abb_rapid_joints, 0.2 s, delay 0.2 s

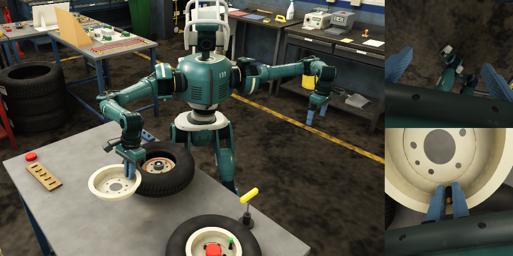R joints 92 53 -79 75 -101 100 73, 551 -399 195, 9 -13 -99, -80 -60 0, 11. L joints 143 80 -126 106 -77 104 -124, 373 429 245, 0 0 -100, 52 -85 0, 110. Torso joints 412. Base. Camera 1429 -353 922, -83 17 -53, 20 98 1
T_ROB_R: MoveAbsJ [91.6,52.9,-78.6,75.3,-101.4,100.2,73.4], vmax, fine, tool0;
T_ROB_R: g_MoveTo 11.4;
T_ROB_L: MoveAbsJ [143.5,79.9,-126.0,105.8,-77.3,103.9,-123.9], vmax, fine, tool0;
T_ROB_L: g_MoveTo 110.0;
Set_torso [411.9];
Set_base [0.0,0.0,0.0];

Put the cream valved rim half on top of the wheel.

T_ROB_R: MoveAbsJ [91.7,52.8,-78.7,75.4,-101.8,100.2,73.5], vmax, fine, tool0;
T_ROB_R: g_MoveTo 0.0;
T_ROB_L: MoveAbsJ [143.3,79.7,-126.1,105.6,-77.3,103.7,-124.0], vmax, fine, tool0;
Set_base [-86.9,-59.7,6.6];
